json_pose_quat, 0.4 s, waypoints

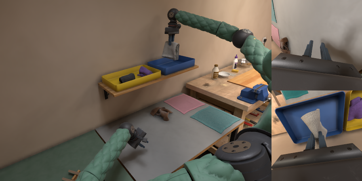R 962 -349 568, 0 9 -100, 0 100 9, 13. L 646 184 77, 3 -58 -81, -3 81 -58, 26. Camera -49 678 856, 75 -50 -43, -57 -82 -6
{"right": {"position": [0.962, -0.349, 0.568], "rotation": [0.001, -0.001, 0.999, 0.043], "gripper": 0.013}, "left": {"position": [0.646, 0.184, 0.077], "rotation": [0.008, -0.021, 0.952, -0.304], "gripper": 0.026}}

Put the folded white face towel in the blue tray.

{"right": {"position": [0.965, -0.347, 0.504], "rotation": [0.002, -0.001, 0.972, 0.236], "gripper": 0.010}, "left": {"position": [0.646, 0.183, 0.078], "rotation": [0.008, -0.021, 0.952, -0.305]}}
